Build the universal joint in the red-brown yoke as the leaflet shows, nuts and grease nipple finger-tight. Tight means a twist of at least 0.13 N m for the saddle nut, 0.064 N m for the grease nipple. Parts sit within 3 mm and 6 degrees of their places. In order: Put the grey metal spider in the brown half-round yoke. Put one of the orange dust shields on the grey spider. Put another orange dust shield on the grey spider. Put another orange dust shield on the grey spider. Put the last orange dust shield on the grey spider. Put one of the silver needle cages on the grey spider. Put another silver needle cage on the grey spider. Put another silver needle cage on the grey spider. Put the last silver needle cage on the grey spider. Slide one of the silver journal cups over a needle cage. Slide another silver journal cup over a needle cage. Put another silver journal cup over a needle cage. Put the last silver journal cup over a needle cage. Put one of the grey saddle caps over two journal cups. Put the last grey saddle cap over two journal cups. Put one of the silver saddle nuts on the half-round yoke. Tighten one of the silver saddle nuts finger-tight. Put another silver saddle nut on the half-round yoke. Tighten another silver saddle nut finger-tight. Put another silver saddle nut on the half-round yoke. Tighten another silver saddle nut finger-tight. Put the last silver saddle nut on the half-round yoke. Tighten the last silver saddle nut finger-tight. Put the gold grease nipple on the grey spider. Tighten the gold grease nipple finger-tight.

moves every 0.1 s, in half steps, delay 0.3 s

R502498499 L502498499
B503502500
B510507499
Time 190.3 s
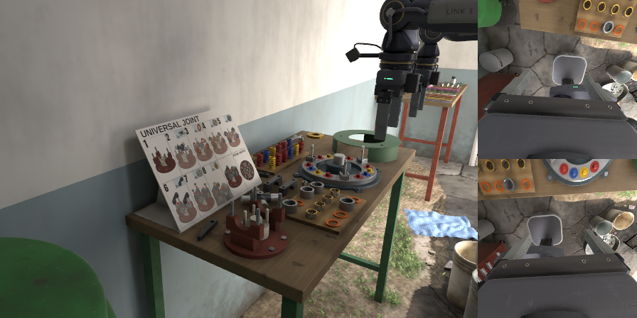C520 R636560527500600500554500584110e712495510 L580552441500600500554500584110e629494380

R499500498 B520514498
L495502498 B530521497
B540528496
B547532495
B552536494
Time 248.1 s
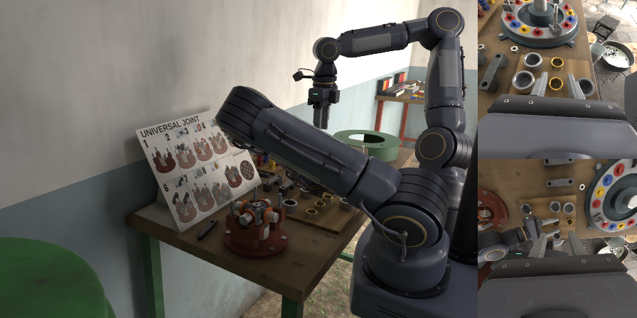C520 R564573522501600500556500583044e641500520 L573619515547557567582500443039e506540426

L502514499
hold
L501500497
hold
hold
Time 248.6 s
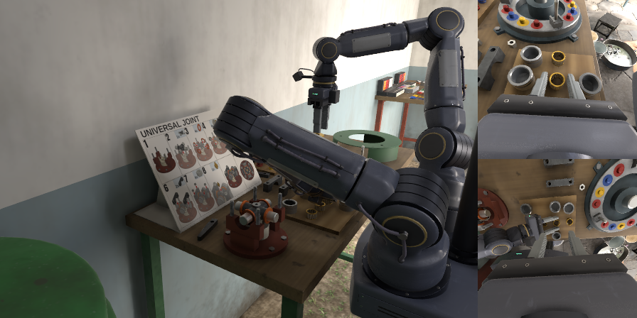C520 R564573522501600500557500583044e641500520 L573625515547557567582500443039e504545428

L501498497500500500461
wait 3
L502500499
hold
L502494499
L501486497
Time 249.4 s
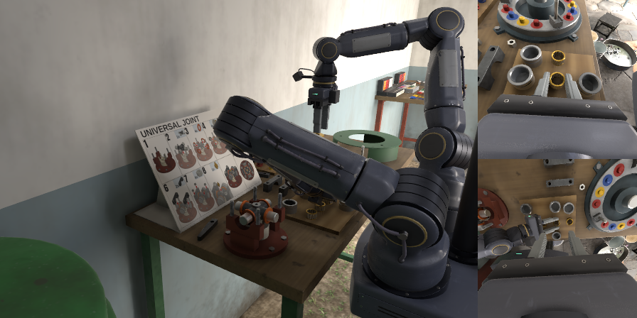C520 R564573522501600500557500583044e641500520 L573625515547557567582500443030e504545428

L496466495496498495500
L485442493485494488500
L463430485474490480500
L438426475460484470500
L413436465451480464500
L394446459444478462500
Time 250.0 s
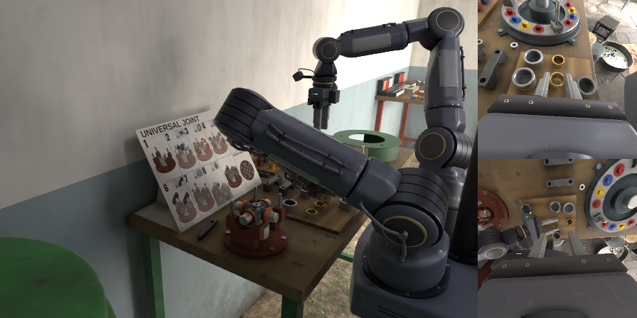C520 R564573522501600500557500583044e641500520 L572619515548558566583495444030e506538425

L382460455441476464500
L376472450437474467500
L373482447434472470500
L373492445433472473500
L372500443433470477500
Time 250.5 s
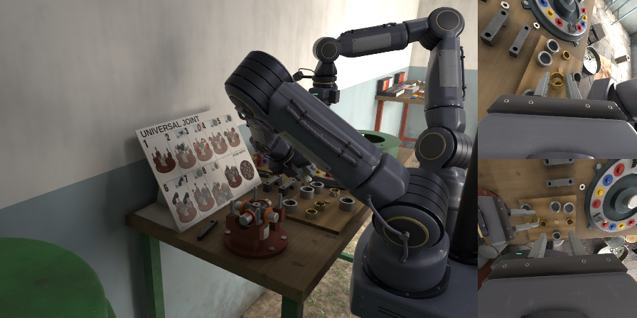C520 R564573522501600500557500583044e641500520 L549604506557567547582451471030e511523412

L371506442432468482500
L378516437430468487500
L385530432428470489500
L406542433433472492500
L440550438444476497500
